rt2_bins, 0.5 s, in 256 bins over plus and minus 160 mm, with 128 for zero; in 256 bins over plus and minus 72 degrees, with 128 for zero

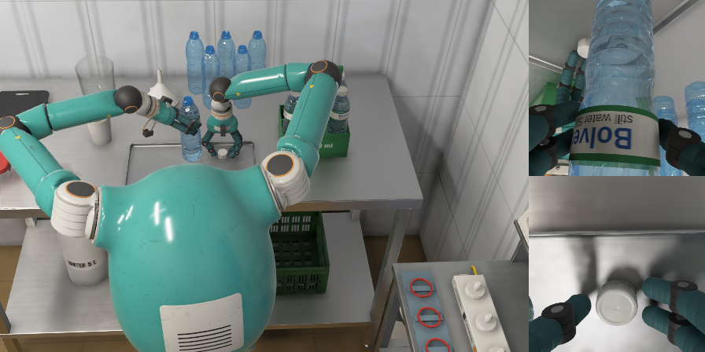R 438 -154 21, 0 1 -100, -12 -99 -1, 37, tips 0 -28 145, 12 27 146, -12 26 146. L 446 -59 150, 30 -67 -67, 90 43 -2, 50, tips 0 34 145, 12 -33 147, -12 -33 146. Base. Camera -1000 69 1384, 68 -17 -71, -21 -98 3

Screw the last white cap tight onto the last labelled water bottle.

0 128 128 127 128 128 128 211 128 135 128 128 123 127 128 122 128 128 128 128 128 128 128 184 128 128 128 128 128 128 128 128 128 128 128 128
